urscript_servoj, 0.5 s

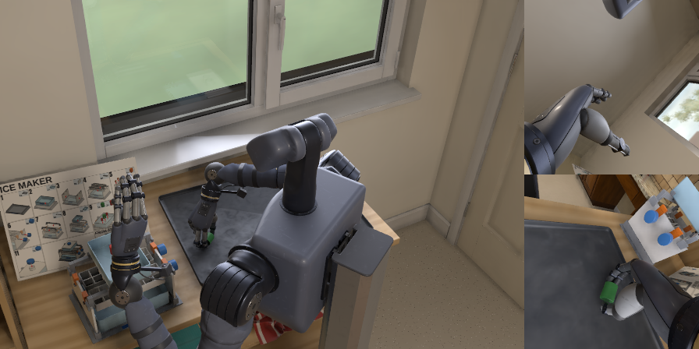R joints 32 39 -42 71 83 -76 -87, 493 -264 24, 1 -8 -100, -12 99 -8, 43, tips 15 18 124, 24 75 126, 6 76 125, -10 42 57, -22 41 52. L joints 1 14 7 138 -26 30 51, 393 168 589, 73 -49 47, 56 4 -83, 96, tips 15 12 123, 21 -106 124, 4 -106 125, -13 -107 122, -28 -104 102. Torso joints 812. Base. Camera -402 930 1532, 39 -66 -64, -85 -53 3
servoj([0.5617, 0.6806, -0.7360, 1.2342, 1.4436, -1.3214, -1.5226]) # right
rq_move(142) # right
set_thumb([0.015, 0.018, 0.124]) # right
set_index([0.024, 0.075, 0.126]) # right
set_middle([0.006, 0.076, 0.125]) # right
set_ring([-0.010, 0.042, 0.057]) # right
set_little([-0.022, 0.041, 0.052]) # right
servoj([0.0249, 0.2475, 0.1187, 2.4057, -0.4596, 0.5247, 0.8960]) # left
rq_move(0) # left
set_thumb([0.015, 0.012, 0.123]) # left
set_index([0.021, -0.106, 0.124]) # left
set_middle([0.004, -0.106, 0.125]) # left
set_ring([-0.013, -0.107, 0.122]) # left
set_little([-0.028, -0.104, 0.102]) # left
set_torso([0.812])
set_base([0.000, 0.000, 0.0000])

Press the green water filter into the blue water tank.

servoj([0.5677, 0.7077, -0.7254, 1.2933, 1.4515, -1.3467, -1.4802]) # right
rq_move(132) # right
set_thumb([0.015, 0.016, 0.124]) # right
set_index([0.024, 0.077, 0.126]) # right
set_middle([0.006, 0.077, 0.125]) # right
set_ring([-0.010, 0.041, 0.064]) # right
set_little([-0.021, 0.039, 0.058]) # right
servoj([0.0242, 0.2475, 0.1191, 2.4067, -0.4594, 0.5249, 0.8960]) # left
